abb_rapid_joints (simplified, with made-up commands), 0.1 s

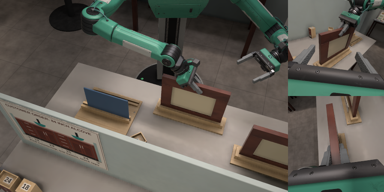R joints 95 24 -99 90 -81 39 -6, 663 69 228, 24 65 -72, 94 -35 0, 19. L joints 25 48 -7 104 -69 65 -48, 599 274 273, 36 -90 -24, -93 -37 0, 110. Torso joints 651. Base. Camera 1449 -151 1177, -62 -2 -79, -1 100 -1
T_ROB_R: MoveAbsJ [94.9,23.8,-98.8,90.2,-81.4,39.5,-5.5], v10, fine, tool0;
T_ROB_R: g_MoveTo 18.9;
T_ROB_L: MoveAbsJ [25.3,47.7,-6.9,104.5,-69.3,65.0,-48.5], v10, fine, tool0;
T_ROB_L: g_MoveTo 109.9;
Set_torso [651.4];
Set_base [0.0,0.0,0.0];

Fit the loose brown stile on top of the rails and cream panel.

T_ROB_R: MoveAbsJ [94.8,23.8,-98.9,90.4,-81.8,39.1,-5.2], v60, fine, tool0;
T_ROB_R: g_MoveTo 0.0;
T_ROB_L: MoveAbsJ [25.5,47.8,-7.0,104.4,-69.3,65.1,-48.3], v10, fine, tool0;
Set_torso [650.4];
Set_base [0.1,0.1,0.0];
